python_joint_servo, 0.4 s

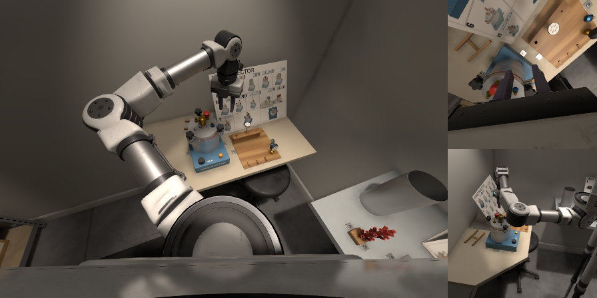R joints -49 98 80 101 80 99 147, 738 -21 218, 0 0 -100, -35 -94 0, 36. Torso joints 648. Base. Head -1 55. Camera 242 -1 625, 57 -1 -82, -2 -100 0
arm.servo_j([-0.852, 1.711, 1.389, 1.765, 1.399, 1.720, 2.564])
arm.gripper.move(0.036)
torso.move(0.648)
base.move(0.000, 0.000, 0.000)
head.move(-0.017, 0.959)

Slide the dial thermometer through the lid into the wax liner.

arm.servo_j([-0.669, 1.670, 1.485, 1.721, 1.461, 1.643, 2.354])
head.move(-0.018, 0.959)
